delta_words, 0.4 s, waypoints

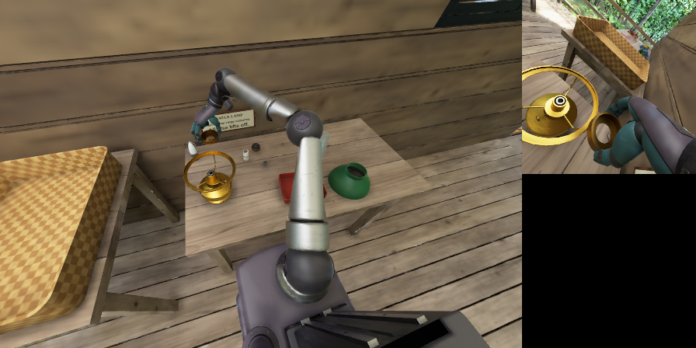R -220 488 586, 0 100 -1, -92 0 -39, 66, tips 14 6 125, 24 87 126, 6 87 125, -10 43 56, -22 42 51. Base. Head -17 52. Camera 729, 0 79 62, 100 0 0

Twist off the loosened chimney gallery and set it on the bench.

R left 5 down 50 away 70 cw 32 close 15t503545490i498477497m500475494r500500500l501500500 E500500
